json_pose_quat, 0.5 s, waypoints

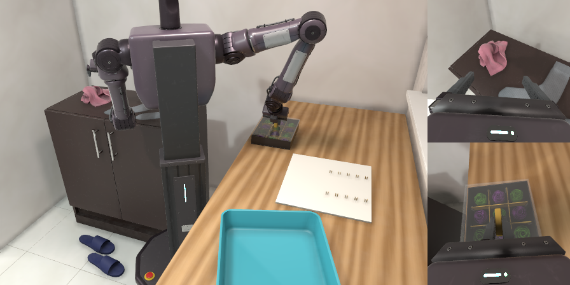R 208 -475 76, 55 -29 -78, -50 -86 -4, 13. L 571 344 248, 73 18 -66, 8 -98 -18, 110. Base. Camera -1262 45 809, 87 -13 -48, -16 -99 -2
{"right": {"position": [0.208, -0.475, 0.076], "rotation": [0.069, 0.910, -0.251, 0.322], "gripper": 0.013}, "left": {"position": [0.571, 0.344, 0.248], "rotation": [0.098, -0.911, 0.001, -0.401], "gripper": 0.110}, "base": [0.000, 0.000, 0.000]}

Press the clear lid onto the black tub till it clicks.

{"right": {"position": [0.207, -0.470, 0.070], "rotation": [0.087, 0.907, -0.244, 0.331], "gripper": 0.000}}
